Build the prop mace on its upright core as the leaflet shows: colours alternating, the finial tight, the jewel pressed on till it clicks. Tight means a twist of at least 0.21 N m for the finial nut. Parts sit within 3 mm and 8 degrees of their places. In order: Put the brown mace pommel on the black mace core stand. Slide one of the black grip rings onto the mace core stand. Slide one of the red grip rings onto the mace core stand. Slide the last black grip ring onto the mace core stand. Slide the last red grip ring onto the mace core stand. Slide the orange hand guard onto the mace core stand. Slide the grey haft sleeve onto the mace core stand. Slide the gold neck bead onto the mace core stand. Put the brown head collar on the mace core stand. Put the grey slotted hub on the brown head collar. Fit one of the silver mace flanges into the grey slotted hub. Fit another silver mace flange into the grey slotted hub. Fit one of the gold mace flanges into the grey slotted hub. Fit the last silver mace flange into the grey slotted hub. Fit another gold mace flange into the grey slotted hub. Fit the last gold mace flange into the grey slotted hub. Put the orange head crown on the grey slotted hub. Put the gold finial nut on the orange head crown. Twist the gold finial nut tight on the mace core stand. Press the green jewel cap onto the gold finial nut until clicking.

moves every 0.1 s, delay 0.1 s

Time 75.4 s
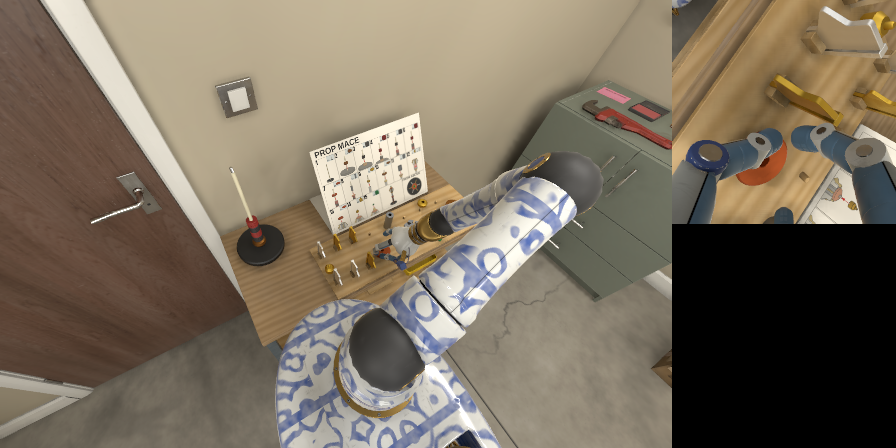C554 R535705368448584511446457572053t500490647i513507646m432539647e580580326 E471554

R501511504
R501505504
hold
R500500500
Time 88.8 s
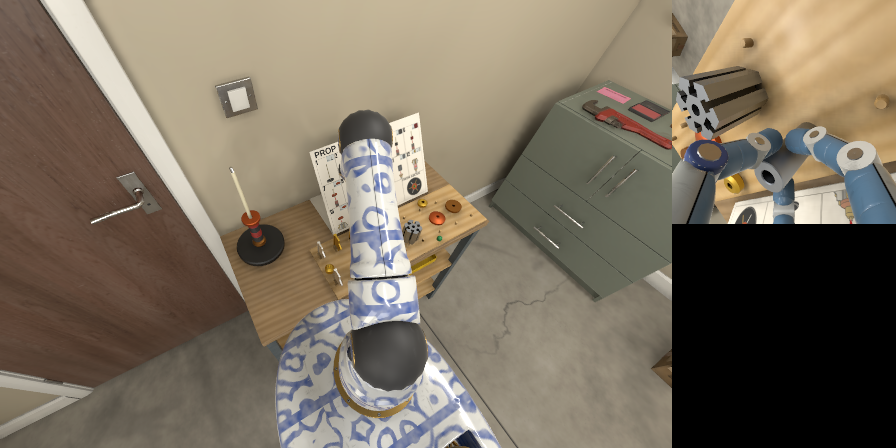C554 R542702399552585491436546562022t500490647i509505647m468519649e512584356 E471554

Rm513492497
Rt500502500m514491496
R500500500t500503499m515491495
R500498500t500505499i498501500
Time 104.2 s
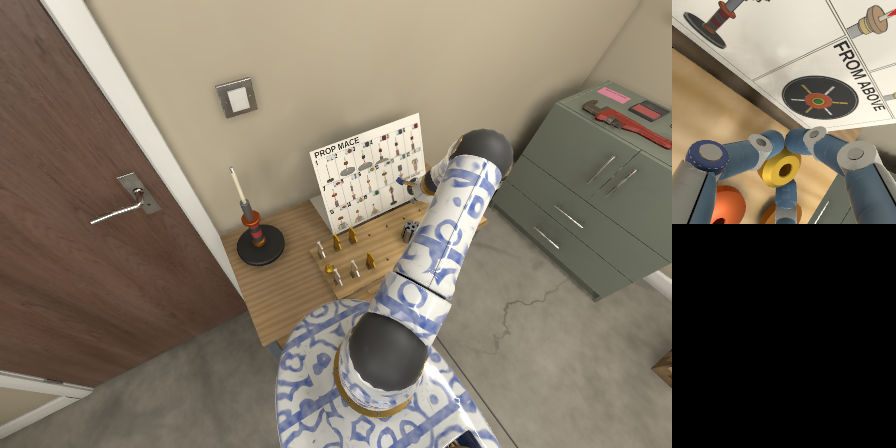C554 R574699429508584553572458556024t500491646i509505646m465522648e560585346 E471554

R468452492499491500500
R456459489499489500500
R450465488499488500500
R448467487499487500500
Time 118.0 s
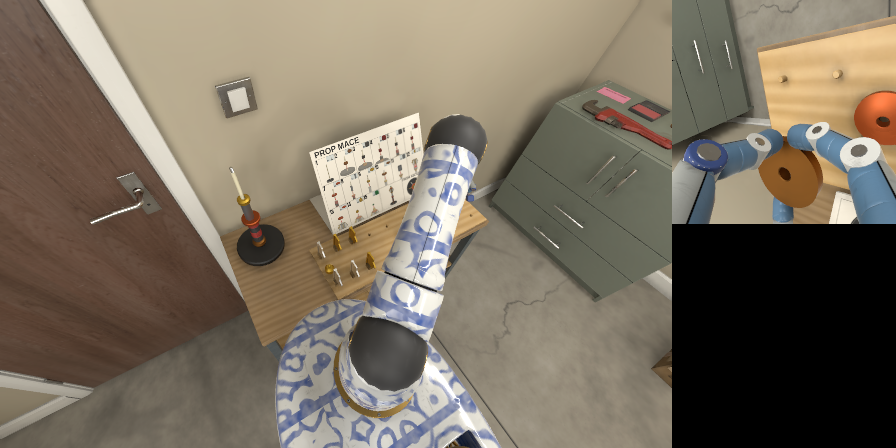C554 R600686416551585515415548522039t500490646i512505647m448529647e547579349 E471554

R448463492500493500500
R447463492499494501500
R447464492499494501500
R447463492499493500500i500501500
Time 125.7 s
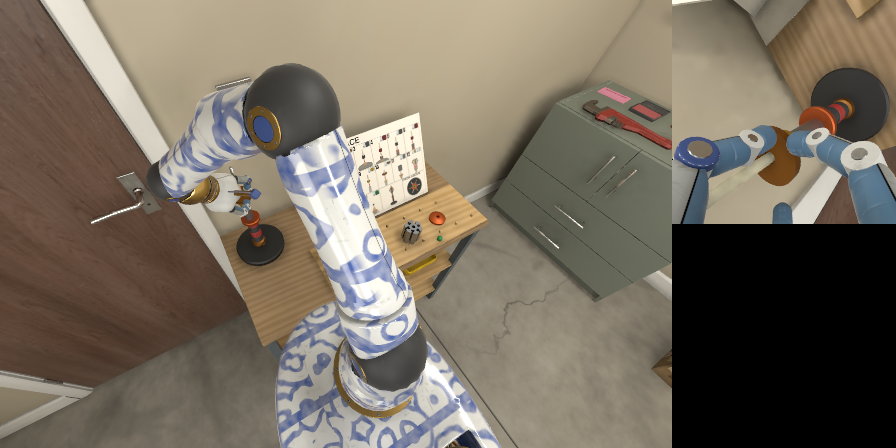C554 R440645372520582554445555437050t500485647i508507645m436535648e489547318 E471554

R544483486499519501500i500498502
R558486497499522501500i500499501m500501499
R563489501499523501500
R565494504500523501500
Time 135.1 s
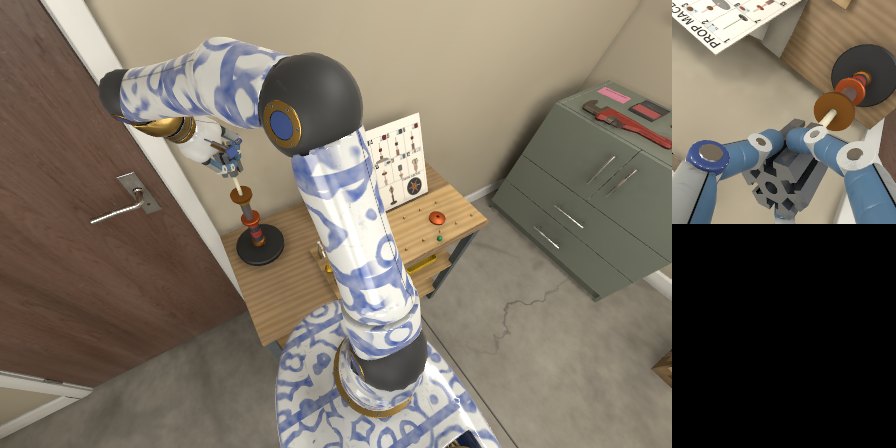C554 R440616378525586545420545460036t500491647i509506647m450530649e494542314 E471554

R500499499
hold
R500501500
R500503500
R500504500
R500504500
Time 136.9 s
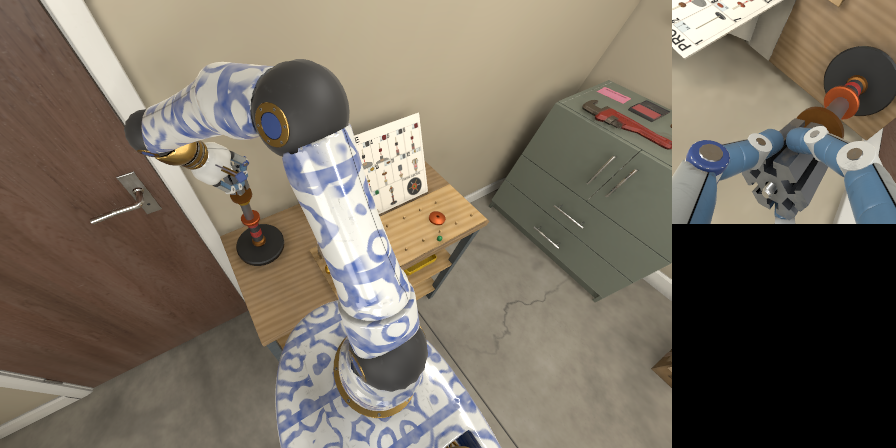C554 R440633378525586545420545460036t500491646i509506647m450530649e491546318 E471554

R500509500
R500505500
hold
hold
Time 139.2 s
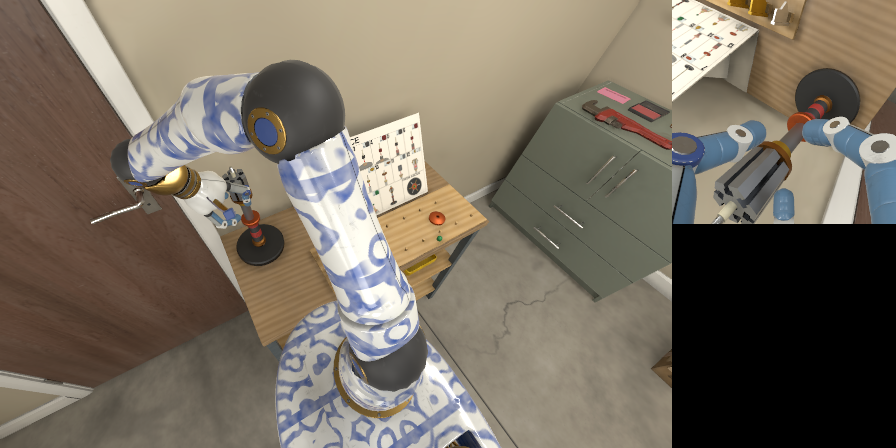C554 R443639359531589534411540478051t500476646i521512647m455526647e490544313 E471554

R545536479493530506500m510494500
R546537482494530506500m511494500
R548538486495530507500m511494500
R548538490495530508500m511494500
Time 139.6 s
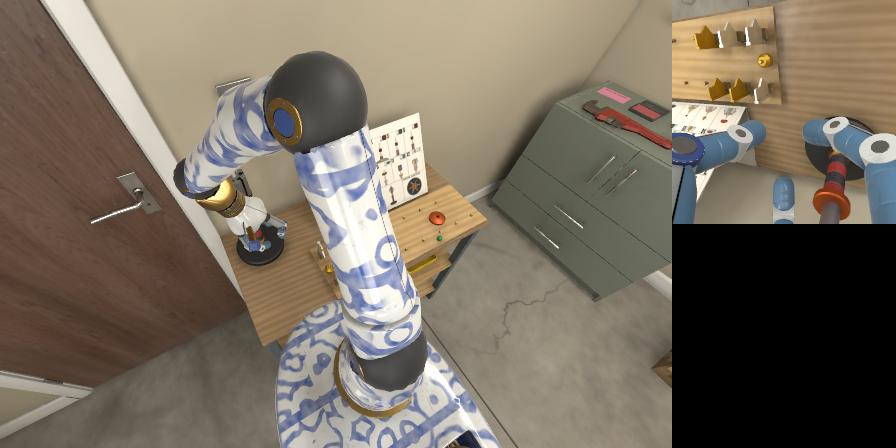C554 R463655350533593512406531516042t500476646i521512647m466519647e496542314 E471554

R549539496496530508500m511494500
R548539501498529508500t500505498i493496497m505497498
R548540504499529508500t500500501i499500500m502499500
R548539507500529508500t500501500i498499499m503498499
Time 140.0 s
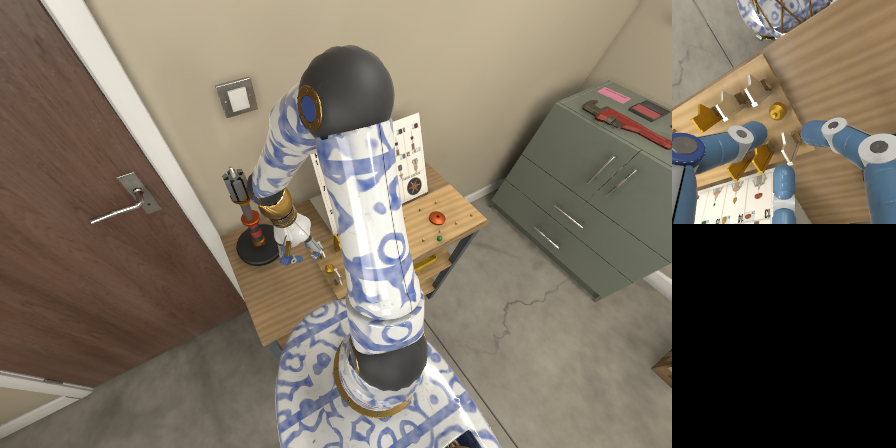C554 R483672348523597495419522554030t500478645i519511646m477513646e503544320 E471554

R546538508501527508500t500497501i503502501m502499501
R542535508502525507500
R532526506502519505500
R522518504501513503500
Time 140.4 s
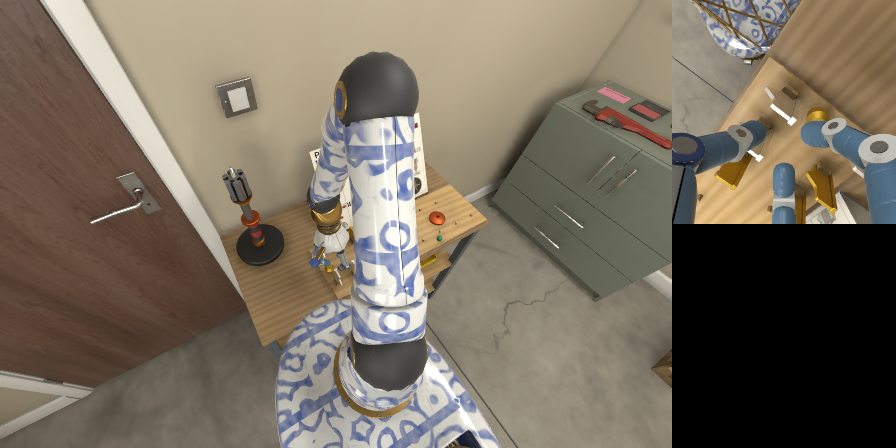C554 R501688351509599489444514582032t500476646i520512646m479512647e511550331 E471554

R511509502501506502500
R504502501501502501500
hold
hold
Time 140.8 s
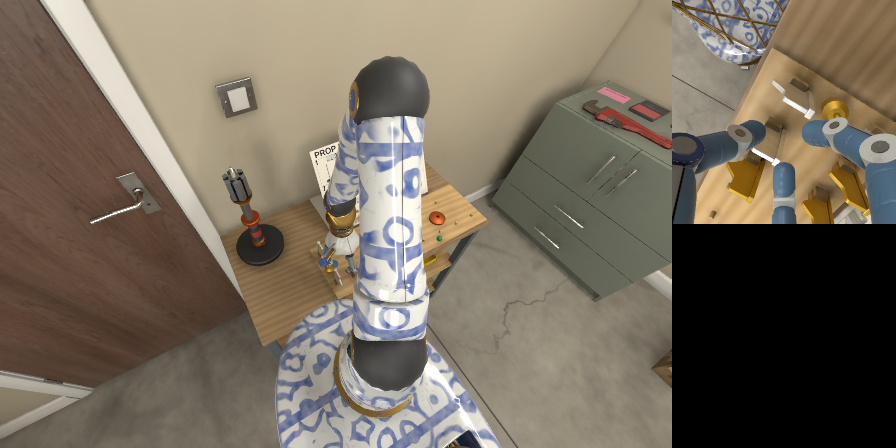C554 R505691352506599489451512586032t500476647i521512646m479512647e516553335 E471554

R496504491
R493508483
R492512483500501500500
R494514487
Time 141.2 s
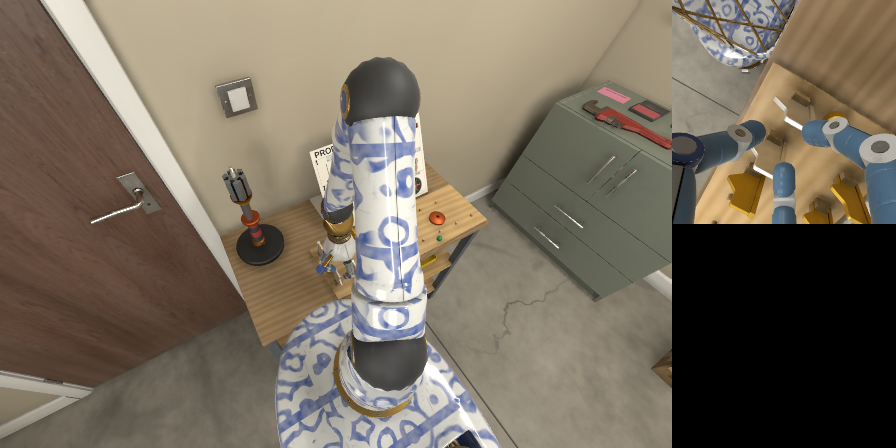C554 R503694348506599490451512586032t500476647i521512646m479512647e513553335 E471554

R497514493
R499513497
R500508499
hold
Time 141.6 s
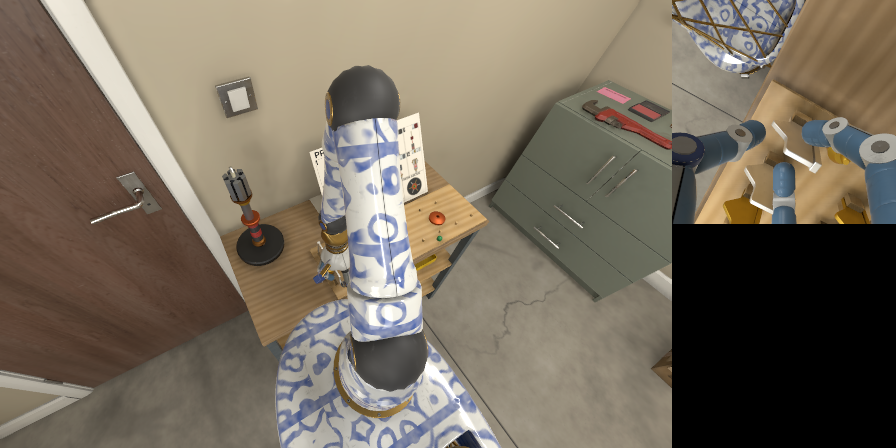C554 R502700345506599489452512587032t500476647i521512646m479512647e508557338 E471554

hold
Ri491495500m509495500
Ri491495501m509495501
Ri491494500m510494500
Ri490494498m511494498
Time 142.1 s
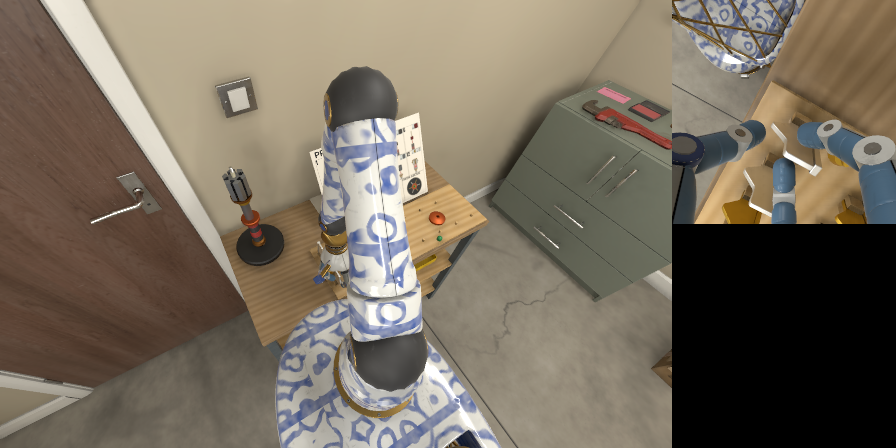C554 R502700345506599489452512587024t500476647i515509647m484509647e508558339 E471554

hold
Rm505497498
Ri493497498m507497497
Ri489497496m510496495
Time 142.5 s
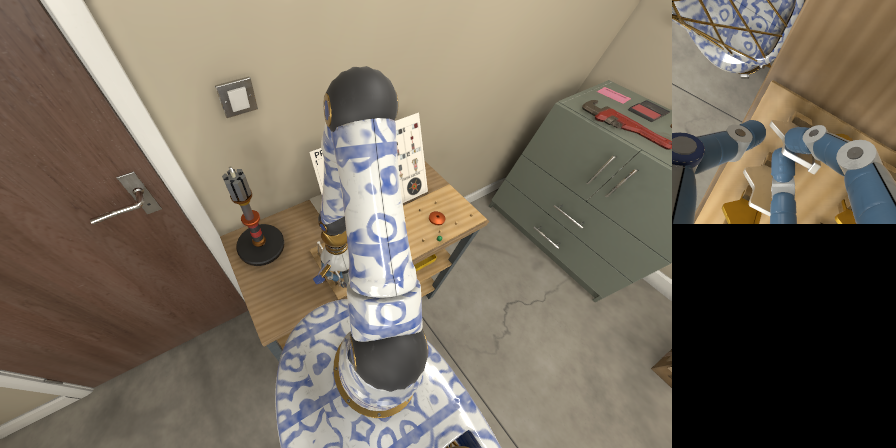C554 R502700345506599489452512587013t500476646i509504646m491504647e508558339 E471554

Ri487496495m512495494
Ri485497493m515496492
Ri483498492m518497491
Ri482499490m520498489
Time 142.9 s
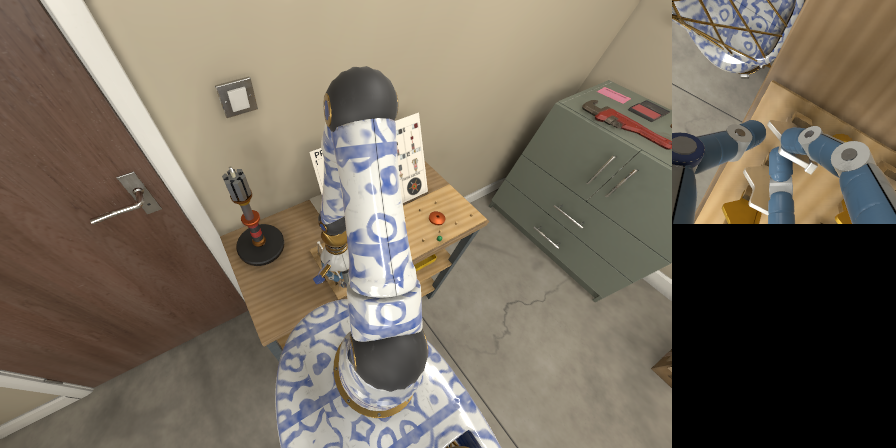C554 R502700345506599489452512587011t500476646i507502647m491502647e508558339 E471554

R500498500
R500489500
R500476500
R499462500i497502498m505501498
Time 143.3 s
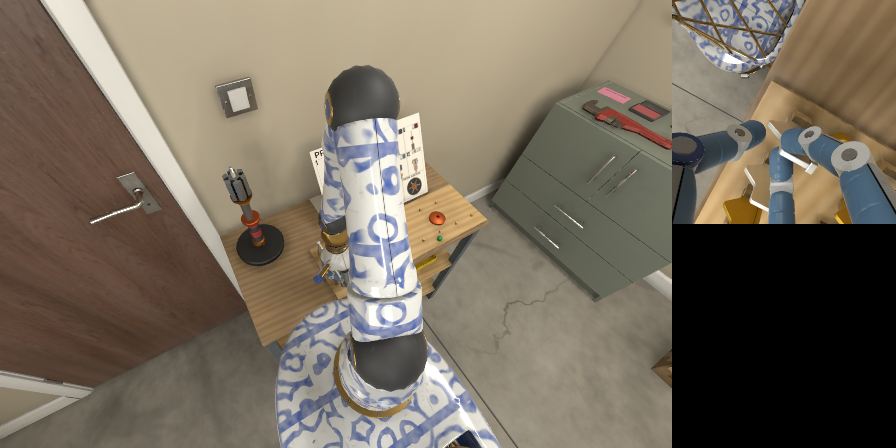C554 R502698345506599489451512587011t500476646i507502646m492502646e509556337 E471554

R495452503i496503497m508502497
R481454514499503500500i493503496m510503496
R466460524499506500500i490502495m512501494e502489484
R457464528499508500500i486500494m513499493
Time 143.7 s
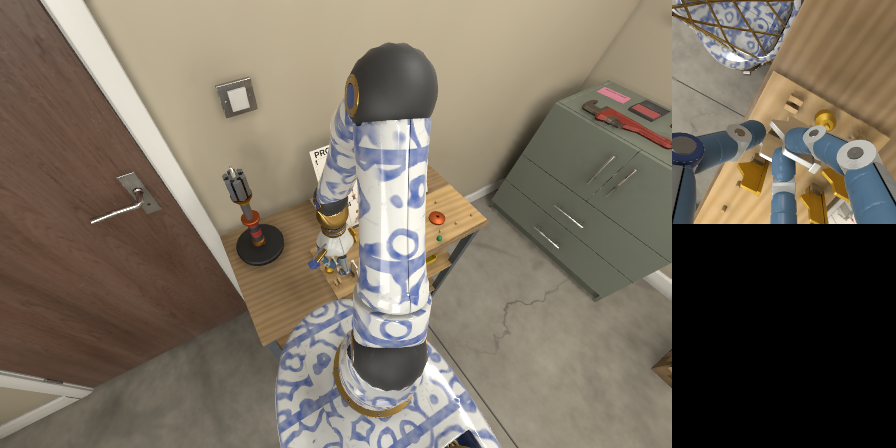C554 R499680348506599490453512587013t500476646i509505646m493505647e514544325 E471554

R456461527500509500500i483497492m514496491
R461453520500509501500
R467446512499509501500
R471441508499508501500i496497499m503498499
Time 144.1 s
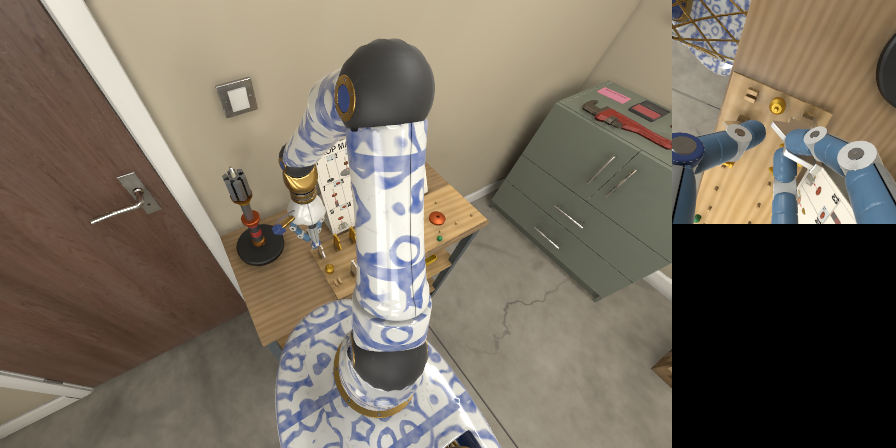C554 R482663358505599489464512593012t500476647i508505646m493505646e512541319 E471554

R473440507500508500500i494496499m505497499
R473440506500509500500i492495497m508496498
R472441506499509500500i489496495m511496496
R469443509499509500500i487497493m514496494
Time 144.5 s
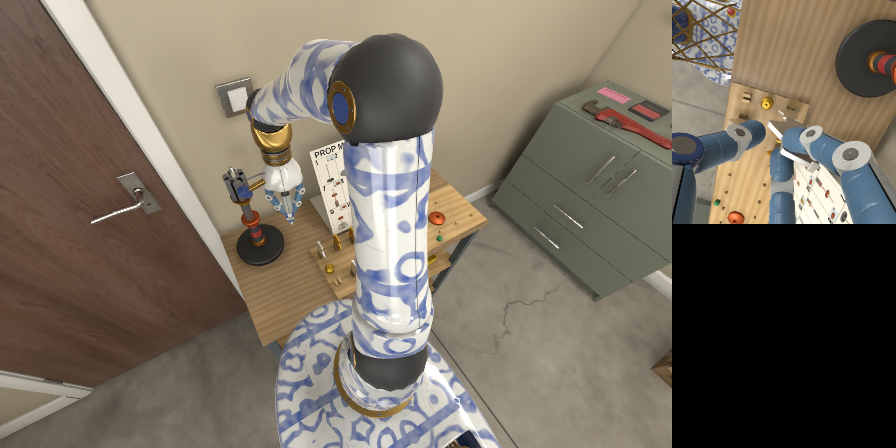C554 R470638361503599489476512596012t500476647i508502647m491503647e511537310 E471554

R464450512499509500500i485499491m516498491
R456466517499509500500
R451484520500509500500
R458496518500507501500i496502499m503502498
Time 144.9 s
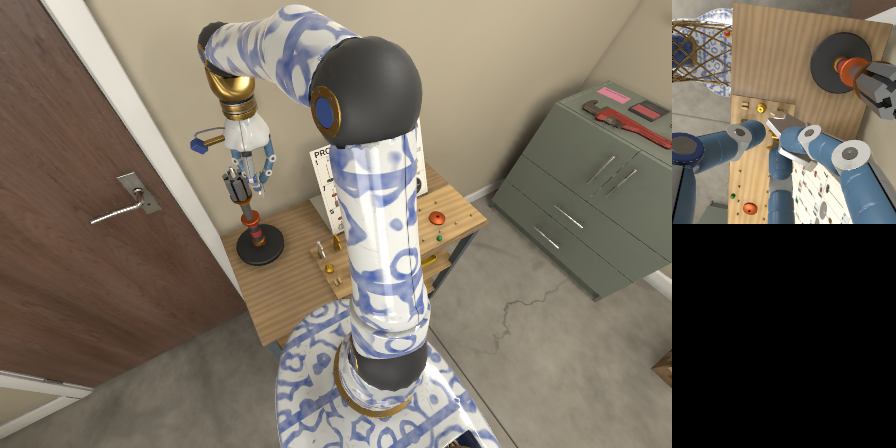C554 R454617366502599488489512599011t500476647i508501646m493501647e505539313 E471554

R471501513500504501500i494504498m505504497
R486502507i491505497m507505496
R495501503i489504496m510504495
R499500500i487501495m514501494
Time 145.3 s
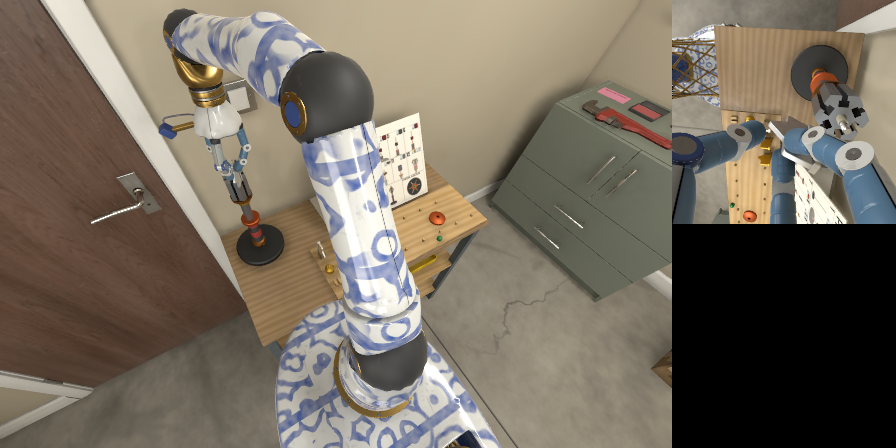C554 R441616371501599487495513599013t500476646i508505646m491505646e498546321 E471554

Ri486497493m517496492
hold
R498500500500501500500
R495501500501502500500
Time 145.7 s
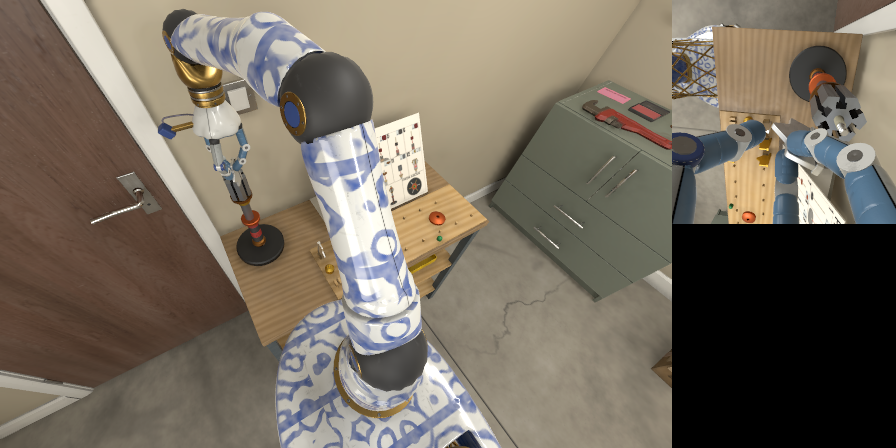C554 R441616371501599488495512599014t500476647i508507647m492507646e498546321 E471554

R494502501
R495502501500501501500
R495501501500501501500
R495501500501502501500
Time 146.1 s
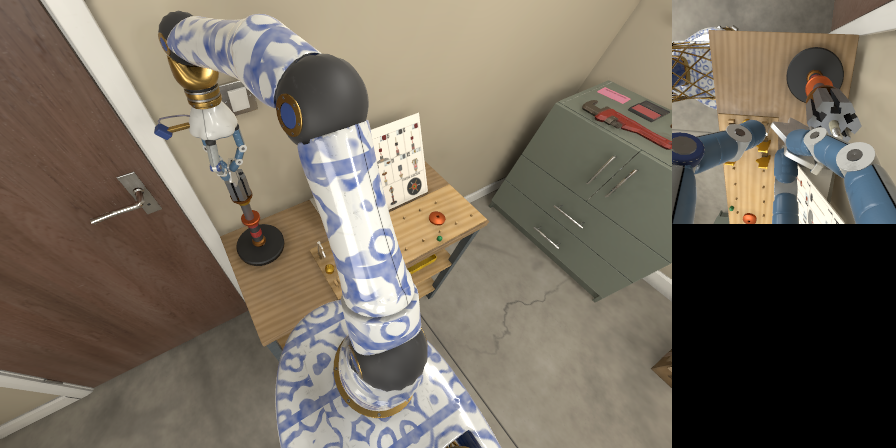C554 R439617371500599488497512599014t500476647i508506647m492506646e497546322 E471554

R494501500
R494501500501501500500
R495502501501501500500
R496502500
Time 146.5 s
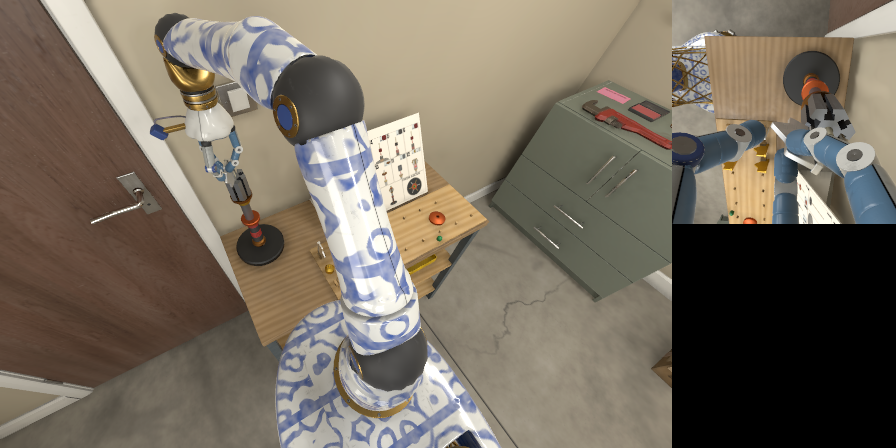C554 R436617371499599489499511599014t500476647i508506647m492506646e495547322 E471554

R497503500500501501500
R497505500
R499506500500501500500
R500505500
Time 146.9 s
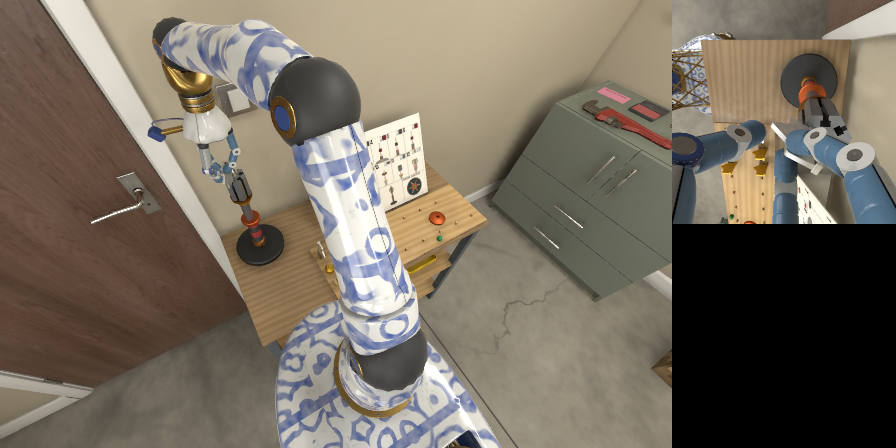C554 R434619371498599490501510599014t500476647i508506647m492506646e495547322 E471554

R500505500
R500505500
hold
hold
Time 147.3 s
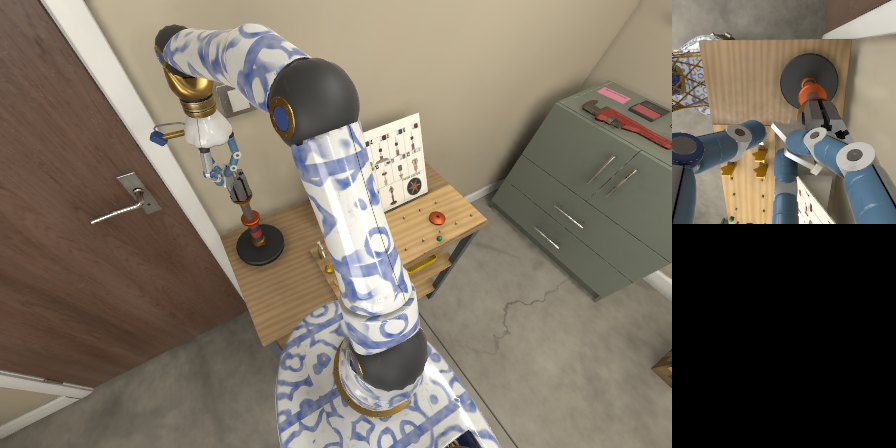C554 R434621371498599490501510599014t500476647i508506647m492506646e494548323 E471554

hold
R500510500
R500521500e502504506
R500526501
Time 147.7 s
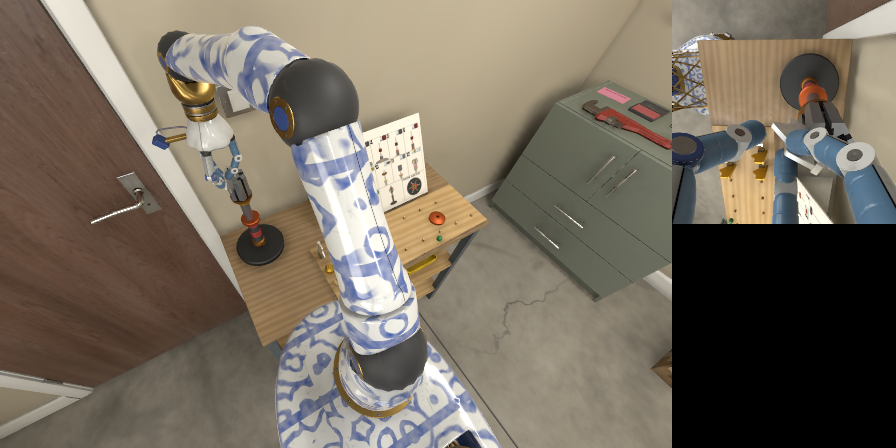C554 R434625371499599490501510599014t500476647i508506647m492506646e494548323 E471554

R501526501
R500520499
R500513499
R500506500
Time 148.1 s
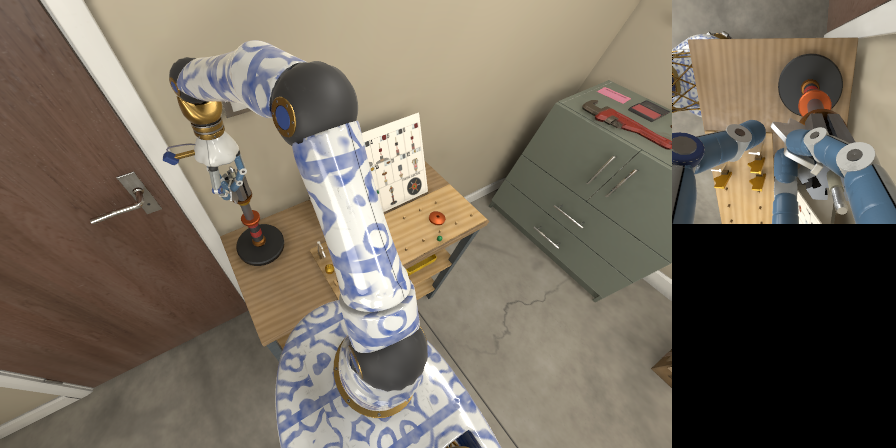C554 R434634371499599489501511599014t500476647i508506647m492506646e494550326 E471554

hold
R500500500
hold
Ri498498499m502498499
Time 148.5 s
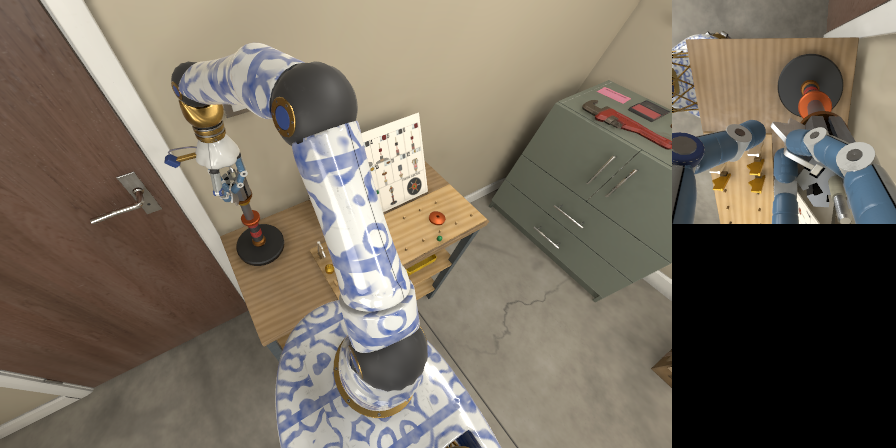C554 R435635371498599490501510599013t500476647i508506647m492506646e494550326 E471554

Ri499499500m501499500
R500500499i500501500m500501500
R500500498t500498500i500502500m500502500
R500498497t500497500i501502499m499502499
R500492497t500496500i502502499m498502499
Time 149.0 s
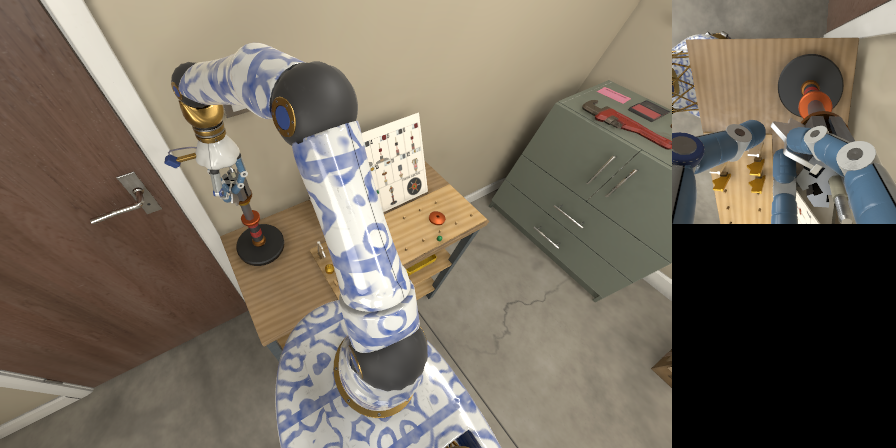C554 R435635371498599490501510599016t500475647i510506647m491506647e494550326 E471554

R501483496t500495500i506503499m494503499
R503473494t500497500i510505500m490505500
R507470493500499500500t500501500
R521489494500497500500t500503500i506503500
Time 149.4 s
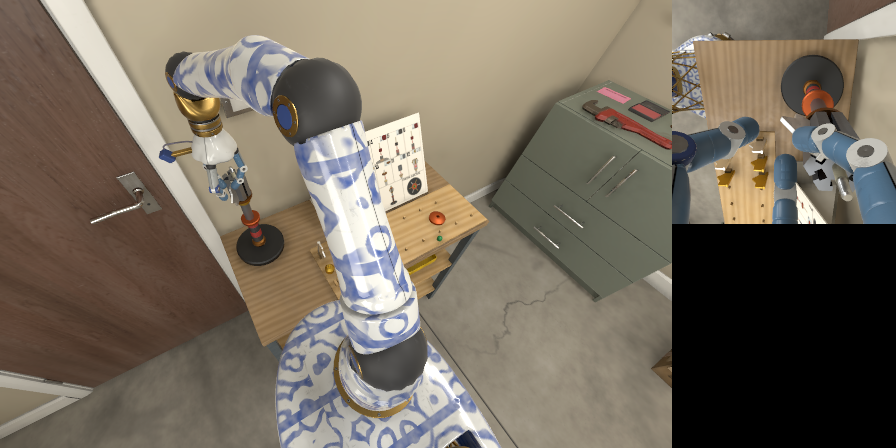C554 R435629369498599490501510599027t500470647i515509646m486510646e495547323 E471554

R535514496501494499500t500504500m497501500
R542533499501492499500t500504500
R543542501501491500500i501500500
R543545502501491500500
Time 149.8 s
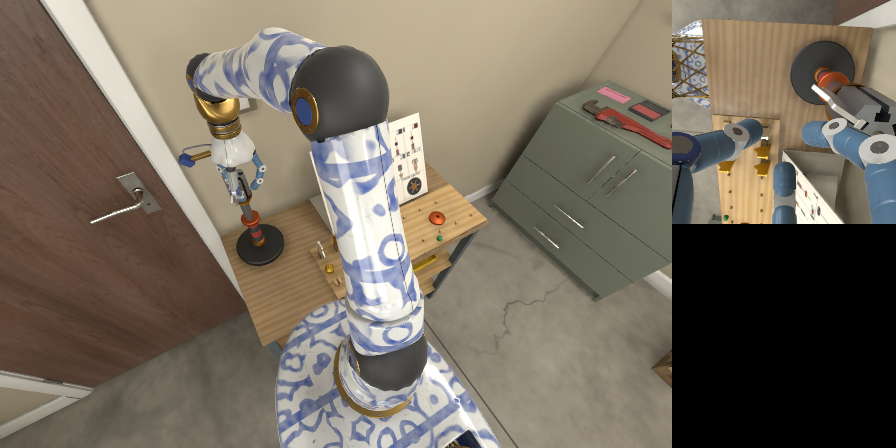C554 R448632368499600491493509599033t500474647i520512646m480512646e502543319 E471554

R543545502501492499500
R543546501501492499500
R544545500501491500500
R546543498501491500500e517505512
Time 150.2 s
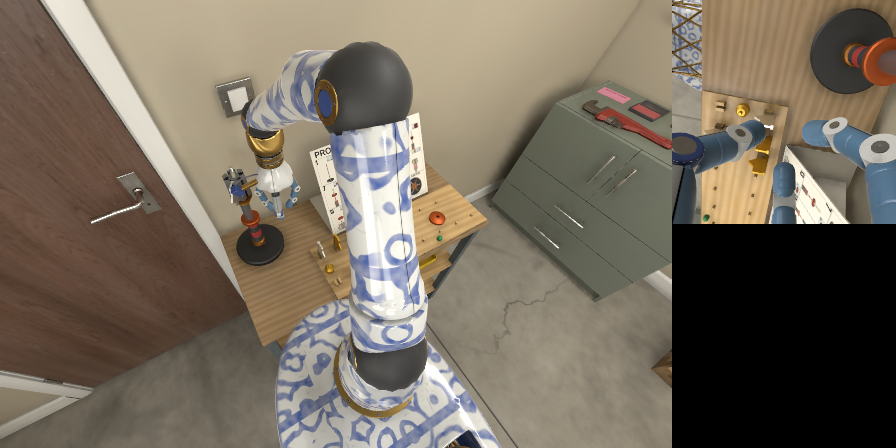C554 R466652369501600492481508598032t500476647i521512646m479512646e508543321 E471554

R546541496502492500500e517506512
R548540493502492500500e517506512
R548537491502491499500e517507511
R549535489501491499500e518508511
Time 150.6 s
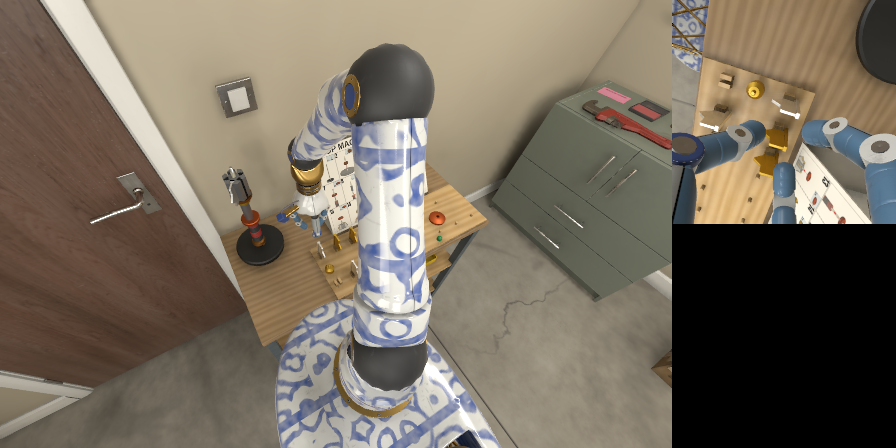C554 R486670367501600494468506595032t500476647i521512646m479512646e515546327 E471554

R551534488501491500500
R550531486501492500500
R547527485502493500500
R536520488501494499500
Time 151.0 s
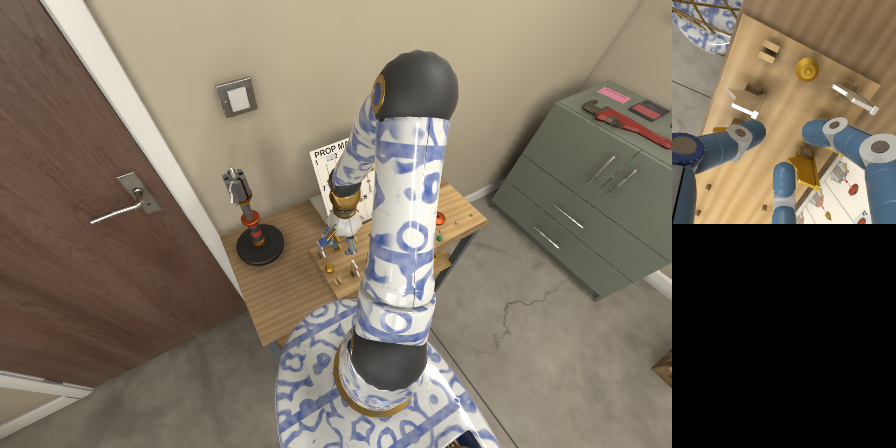C554 R507685362501600495456505590032t500476647i521512646m479512646e523550332 E471554

R524512491501496499500
R512505496
R504501498
hold
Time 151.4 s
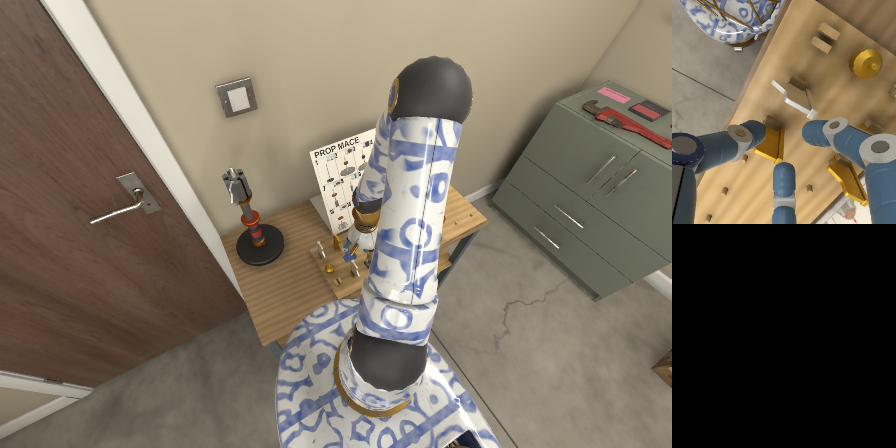C554 R519691359501600497450503587032t500476647i521512646m479512646e528552334 E471554

hold
R495504493
R491509487500501500500
R490513486
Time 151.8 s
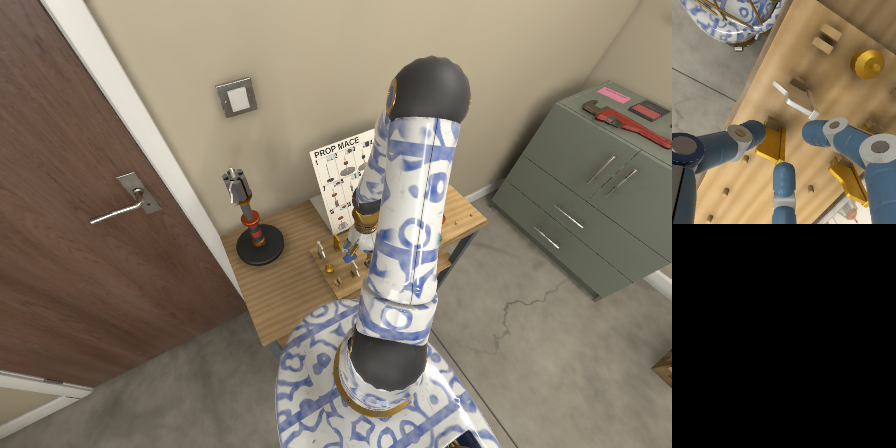C554 R518692357502600497450503587032t500476647i521512646m479512646e526552334 E471554

R493514488
R496514493
R499513498
R500508500
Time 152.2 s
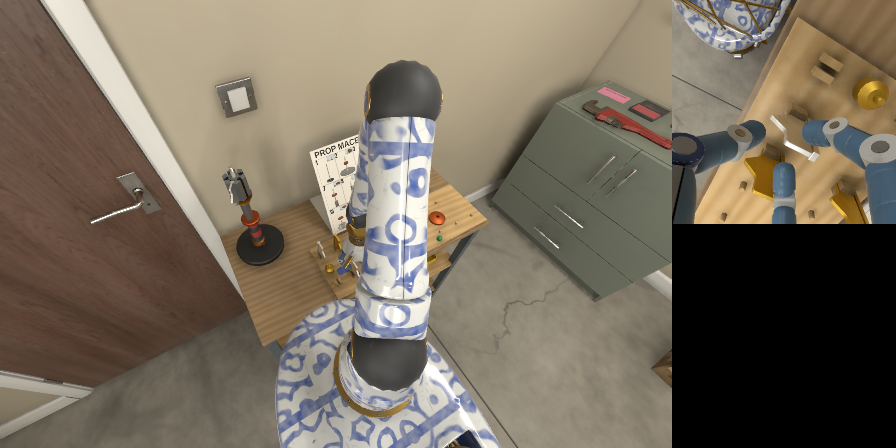C554 R515698352502600497451503587032t500476647i521512646m479512646e520555338 E471554

R500503500
hold
hold
Ri491495500m509495500
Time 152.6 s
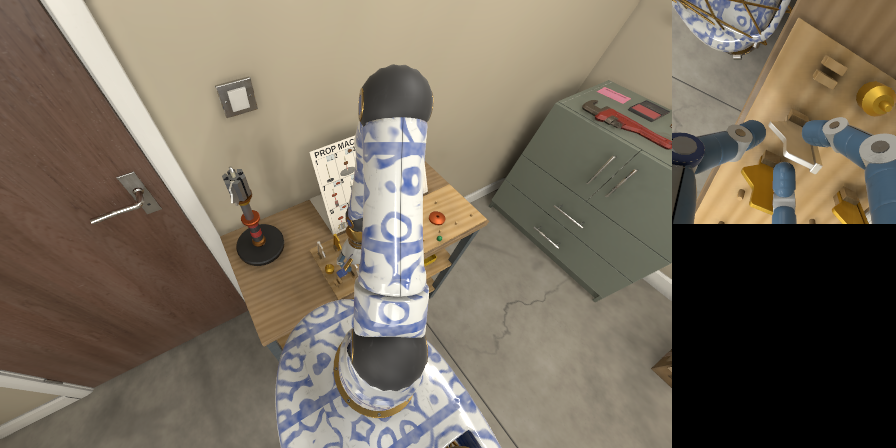C554 R515700352502600497451503587032t500476647i521512646m479512646e519557340 E471554

Ri491495501m509495501
Ri491494500m509494500
Ri490494498m510494498
hold
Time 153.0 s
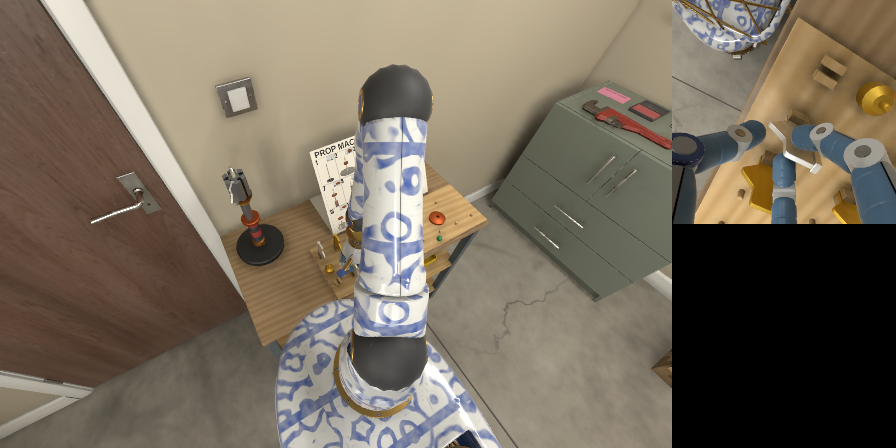C554 R515700352502600497451503587019t500476647i512507647m488507647e519557340 E471554

hold
Ri493497498m507497498
Ri490496497m510496497
Ri487496495m513496495
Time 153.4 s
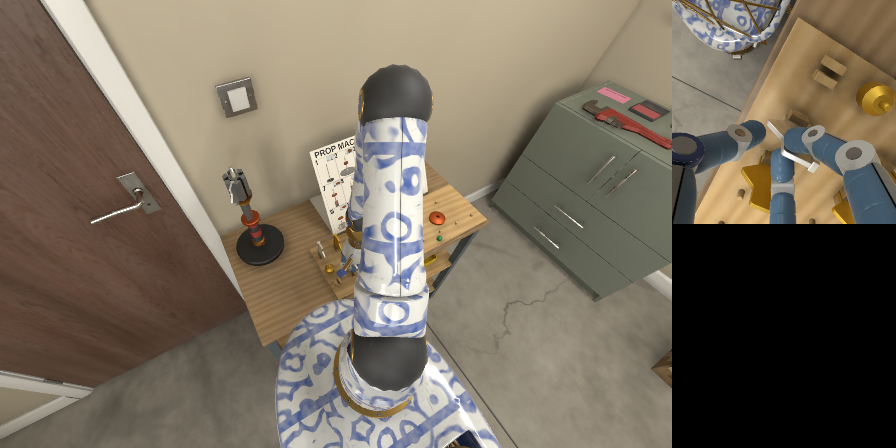C554 R515700352502600497451503587012t500476647i509503647m491503647e519557340 E471554

Ri484497493m515496494
Ri482498491m517498492
Ri482500490m518499490
R500498500
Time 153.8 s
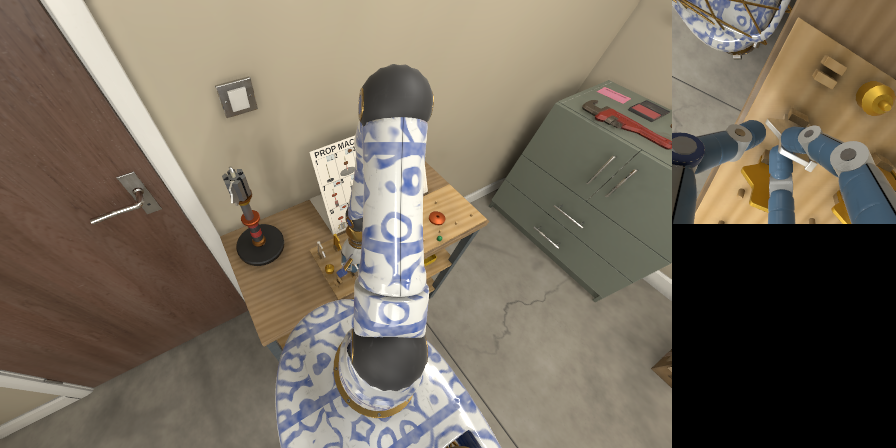C554 R515700352502600497451503587011t500476647i508502647m492502647e519557340 E471554

R500489500
R500477500
R500463500
R496453503500499500500
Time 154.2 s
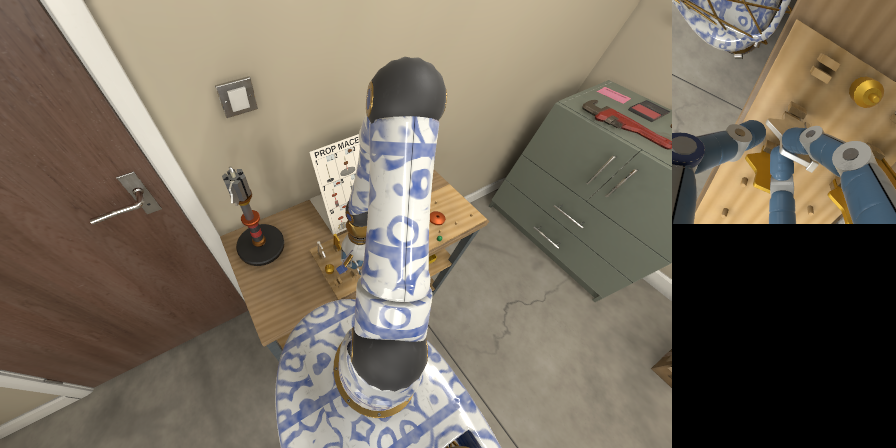C554 R515693352502600497451503587011t500476647i508503647m492503647e521553336 E471554

R483452512499492500500
R469456521499484500500
R459463529499478500500
R454468533499475501500
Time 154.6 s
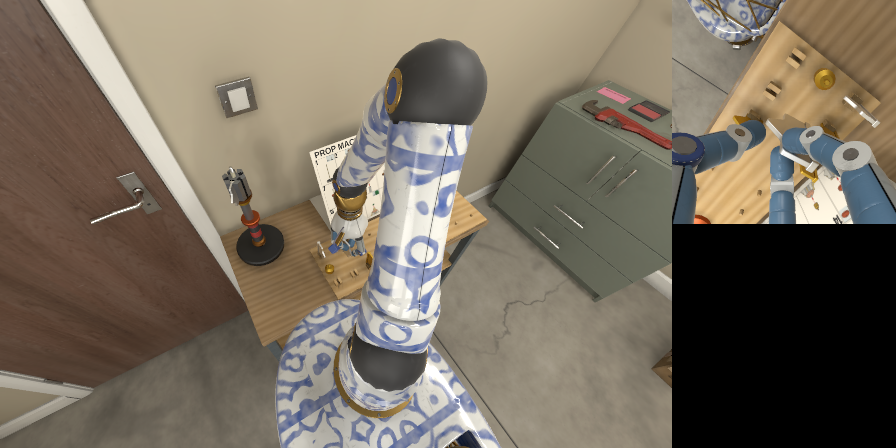C554 R506673359503600498438504579011t500476647i508503647m492503647e525543321 E471554

R453470534499474501500
R452469533500474501500
R453465530500474501500
R457460526500473500500e495506509
